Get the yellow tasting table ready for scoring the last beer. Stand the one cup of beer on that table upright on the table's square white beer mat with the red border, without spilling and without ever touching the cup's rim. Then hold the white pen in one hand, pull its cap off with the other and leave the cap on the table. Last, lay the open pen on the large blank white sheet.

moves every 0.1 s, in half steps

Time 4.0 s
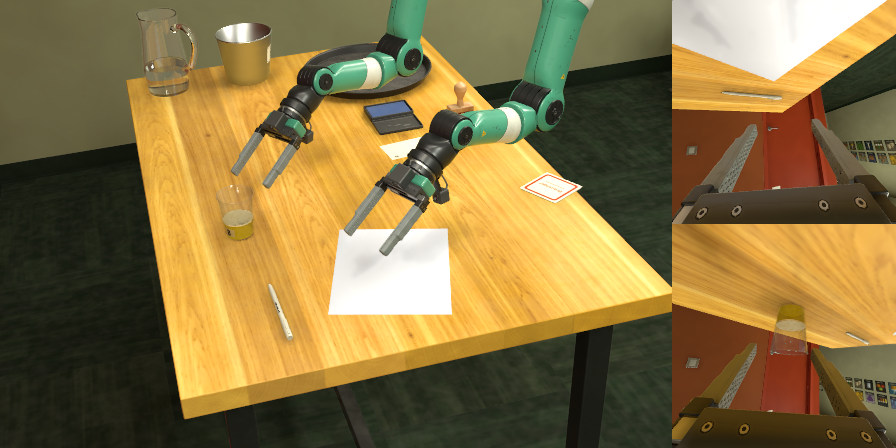C532 R447724658445554436576500435080e527692736 L503716584436554445565500424080e588690657

R508536484
R502516489
hold
hold
hold
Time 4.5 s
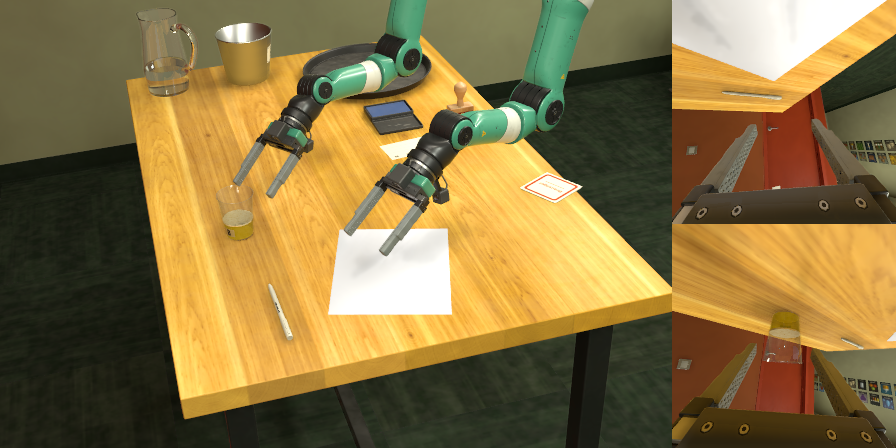C532 R447727656447554435578500437080e527691736 L503716584436554445565500424080e588690657

R494508491
R484516480
R471532461501498498500
R458542448
R454546443
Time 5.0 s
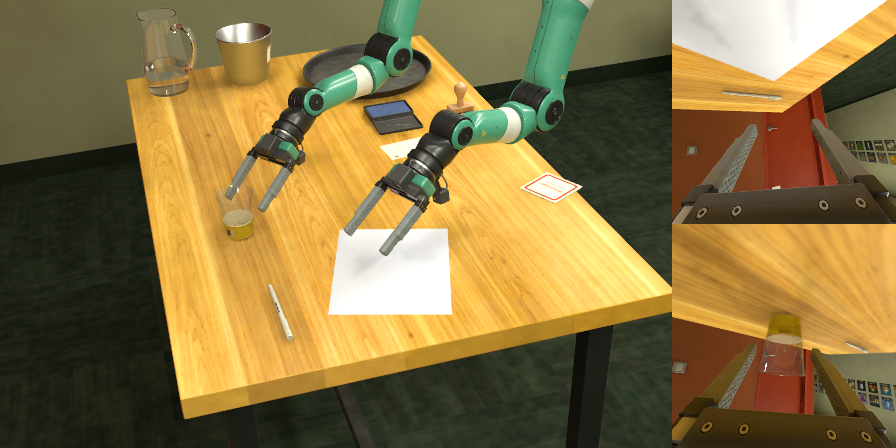C532 R442733649448555434578500438080e521689731 L503716584436554445565500424080e588690657

R458544448500500500497
R467536459
R477526470501500498497
R485514483
R493506493500500500497
